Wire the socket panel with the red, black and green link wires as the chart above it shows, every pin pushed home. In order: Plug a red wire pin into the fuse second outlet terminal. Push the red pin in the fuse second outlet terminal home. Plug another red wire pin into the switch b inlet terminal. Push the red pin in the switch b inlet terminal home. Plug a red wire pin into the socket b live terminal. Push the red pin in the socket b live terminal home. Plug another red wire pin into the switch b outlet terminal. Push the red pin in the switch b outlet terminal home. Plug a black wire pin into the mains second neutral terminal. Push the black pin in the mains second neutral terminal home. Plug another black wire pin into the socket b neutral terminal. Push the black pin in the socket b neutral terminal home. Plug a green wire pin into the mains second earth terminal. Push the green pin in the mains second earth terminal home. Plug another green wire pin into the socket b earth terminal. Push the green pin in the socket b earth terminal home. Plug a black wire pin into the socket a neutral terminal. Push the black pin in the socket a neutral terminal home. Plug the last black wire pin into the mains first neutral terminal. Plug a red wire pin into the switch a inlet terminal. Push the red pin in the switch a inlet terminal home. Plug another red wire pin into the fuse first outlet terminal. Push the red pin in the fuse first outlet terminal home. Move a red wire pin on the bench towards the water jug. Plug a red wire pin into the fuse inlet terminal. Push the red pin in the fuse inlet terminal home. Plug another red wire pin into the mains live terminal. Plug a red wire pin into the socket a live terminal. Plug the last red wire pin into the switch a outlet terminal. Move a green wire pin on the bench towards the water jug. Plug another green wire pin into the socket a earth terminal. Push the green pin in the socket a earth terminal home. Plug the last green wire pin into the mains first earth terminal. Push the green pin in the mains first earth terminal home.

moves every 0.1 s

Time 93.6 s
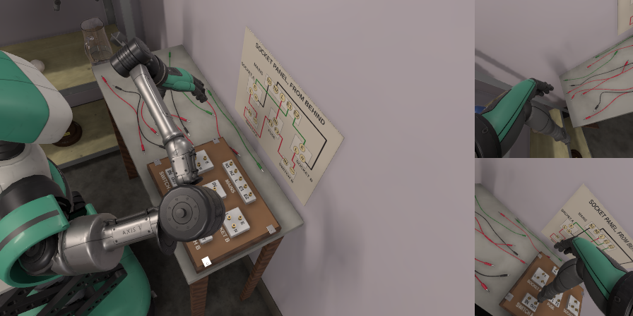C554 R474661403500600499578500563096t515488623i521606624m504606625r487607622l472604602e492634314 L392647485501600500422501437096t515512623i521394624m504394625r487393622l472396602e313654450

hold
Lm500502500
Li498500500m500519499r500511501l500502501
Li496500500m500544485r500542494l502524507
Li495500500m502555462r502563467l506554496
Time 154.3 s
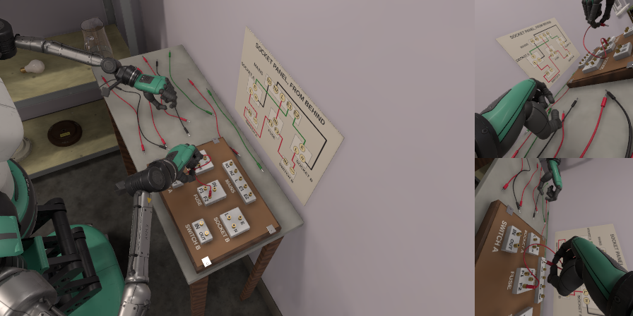C554 R489692371558580514493487599000t517538606i519554608m507545563r490543557l478542551e464662256 L462709444555582485421557522006t518468607i518438608m506456575r490460566l479461560e335670463

R518501454497485487500
R518503456497485487500
R517506458496486488500
R515513465496488489500
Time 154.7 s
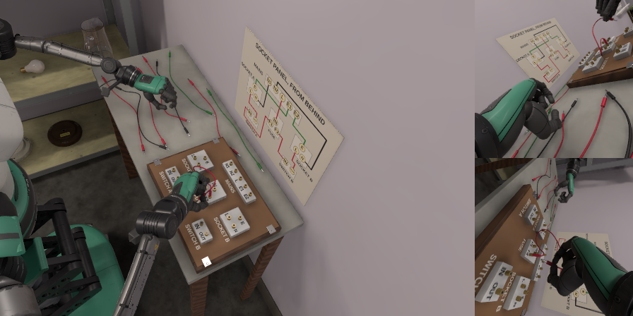C554 R497693351568568526469495595000t517538606i519554608m507545563r490543557l478542551e449664239 L462709444555582485421557522006t518468607i518438608m506456575r490460566l479461560e335670463

R511519473497489491500
R507522483498492493500t501505498i501493496r500501499l500500499 L500500500
R504520491499495496500 Le501495501
R501515497
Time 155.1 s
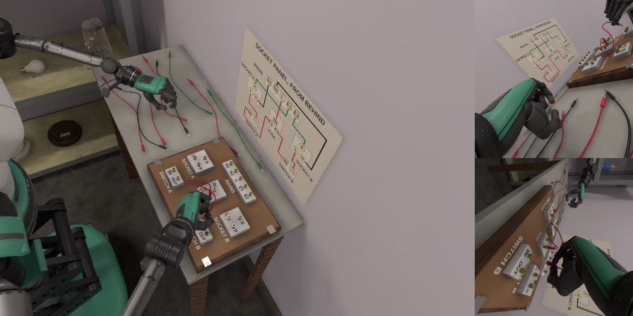C554 R500702345571563532459500591000t517538606i519554608m507545563r490543556l478542551e442666233 L462709443555582485421557522006t518468607i518438608m506456575r490460566l479461560e335669463

R501509499
hold
hold
hold
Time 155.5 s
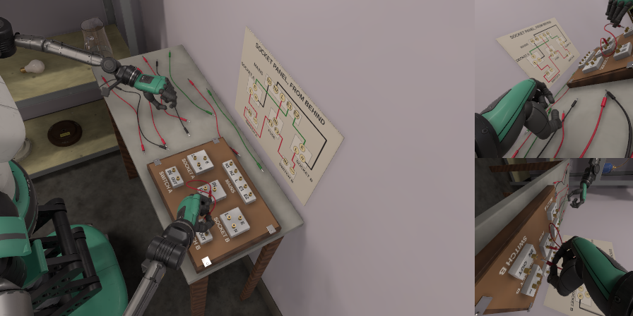C554 R500703345571563532459500591000t517538606i519554608m507545563r490544556l478542551e442666233 L462709444555582485421557522006t518468607i518438608m506456575r490460566l479461560e335669463

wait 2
R499501500
R498502500
R498504500
R498505500
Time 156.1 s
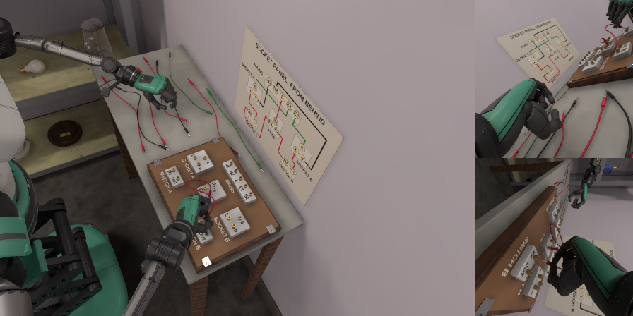C554 R500704345571563532459500591000t517538606i519554608m507545563r490544556l478542551e442666233 L462709444555582485421557522006t518468607i518438608m506456575r490460566l479461560e335669463

R498505500
R498505499
R498503499
R497502498501500502500
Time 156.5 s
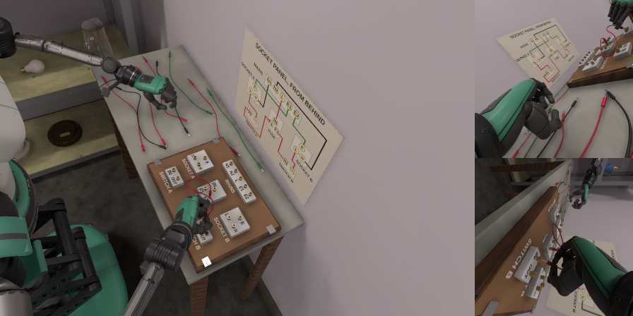C554 R499706345571563532459500591000t517538606i519554608m507545563r490544556l478542551e442666233 L462709444555582485421557522006t518468607i518438608m506456575r490460566l479461560e335669463

R496501497502499506500
R495501496504499510500
R495500495506498514500
R494501495506498515500
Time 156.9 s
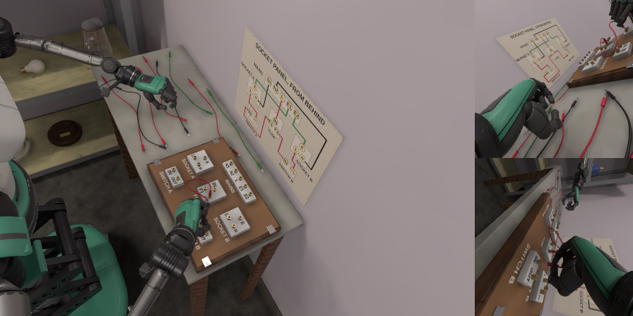C554 R497705344560571537458488590000t516537606i519554608m507545563r490544556l478542551e440666232 L462709444555582485421557522006t518468607i518438608m506456575r490460566l479461560e335669463

R495501496505499512500
R496501498504499509500
R498499499t502507496
hold
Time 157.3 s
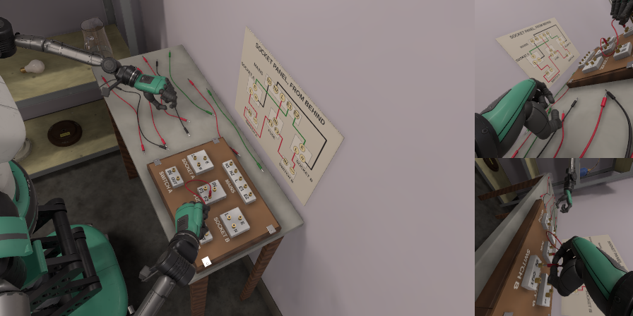C554 R496706343552575541459480589000t517537607i519554608m507545563r490544556l478542551e440666231 L462709444555582485421557522006t518468607i518438608m506456575r490460566l479461560e335669463

hold
R499500500t502508496i502492496
R499501500t502512493i502489493l501500501
R499503500
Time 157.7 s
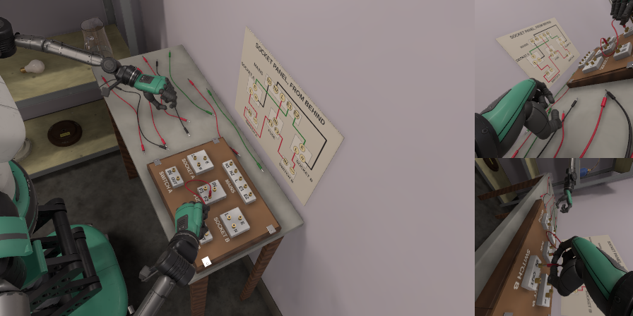C554 R495706343552575541459480589000t516537606i521554609m507545563r490544556l478542551e440666231 L462709444555582485421557522006t518468607i518438608m506456575r490460566l479461560e335669463

R500506499t502513493i501488492
R501508499
R501509499
R500509499
